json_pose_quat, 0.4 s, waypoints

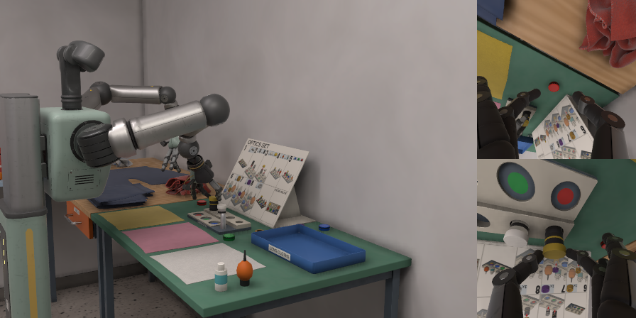R 565 8 81, 50 18 -85, -34 94 0, 34, tips 0 -30 145, 23 79 145, 0 22 146, -23 78 145. L 573 278 146, 10 -20 -97, 91 42 1, 51, tips 0 35 145, 23 -102 129, 0 -34 147, -23 -102 129. Base. Camera -375 -1784 566, 50 85 -17, 86 -51 0
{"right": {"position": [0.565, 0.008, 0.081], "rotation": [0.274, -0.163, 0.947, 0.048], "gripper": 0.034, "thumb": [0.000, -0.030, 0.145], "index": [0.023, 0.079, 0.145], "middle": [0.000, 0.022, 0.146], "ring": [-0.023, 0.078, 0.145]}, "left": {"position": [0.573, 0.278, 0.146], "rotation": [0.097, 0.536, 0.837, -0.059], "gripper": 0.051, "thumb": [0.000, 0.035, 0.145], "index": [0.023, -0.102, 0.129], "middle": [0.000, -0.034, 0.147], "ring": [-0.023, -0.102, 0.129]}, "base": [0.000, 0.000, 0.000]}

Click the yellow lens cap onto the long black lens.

{"right": {"position": [0.565, 0.008, 0.082], "gripper": 0.020, "thumb": [0.000, -0.027, 0.144], "index": [0.023, 0.089, 0.139], "middle": [0.000, 0.017, 0.145], "ring": [-0.023, 0.089, 0.139]}, "left": {"gripper": 0.052, "thumb": [0.000, 0.036, 0.145], "middle": [0.000, -0.033, 0.147]}}
